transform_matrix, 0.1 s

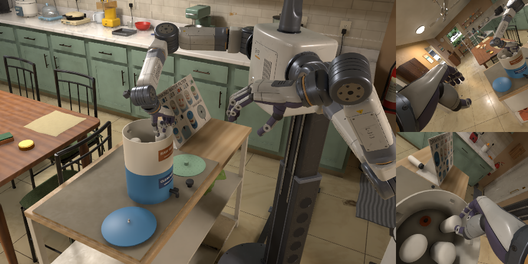R 461 -168 1097, 0 0 -100, -79 -61 0, 12, tips 15 28 125, 15 66 126, 6 43 74, -10 40 66, -22 39 60. L 394 429 1433, 30 -28 -91, -66 63 -41, 50, tips 15 -14 125, 21 -79 125, 4 -79 125, -13 -80 121, -27 -82 110. Base. Camera 718 1021 1776, -29 -82 -49, -95 31 3
right matrix: 0.608 -0.794 -0.004 0.461 -0.794 -0.608 0.001 -0.168 -0.004 0.003 -1.000 1.097; gripper: 0.012; thumb: 0.015 0.028 0.125; index: 0.015 0.066 0.126; middle: 0.006 0.043 0.074; ring: -0.010 0.040 0.066; little: -0.022 0.039 0.060
left matrix: -0.690 -0.660 0.298 0.394 -0.724 0.630 -0.282 0.429 -0.002 -0.410 -0.912 1.433; gripper: 0.050; thumb: 0.015 -0.014 0.125; index: 0.021 -0.079 0.125; middle: 0.004 -0.079 0.125; ring: -0.013 -0.080 0.121; little: -0.027 -0.082 0.110
base: 0.000 0.000 0.000

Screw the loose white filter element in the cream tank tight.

right matrix: 0.635 -0.772 -0.003 0.462 -0.772 -0.635 -0.007 -0.169 0.004 0.007 -1.000 1.083; index: 0.016 0.066 0.125; little: -0.021 0.039 0.060
left matrix: -0.690 -0.659 0.299 0.394 -0.724 0.630 -0.282 0.428 -0.002 -0.410 -0.912 1.433; ring: -0.013 -0.080 0.122
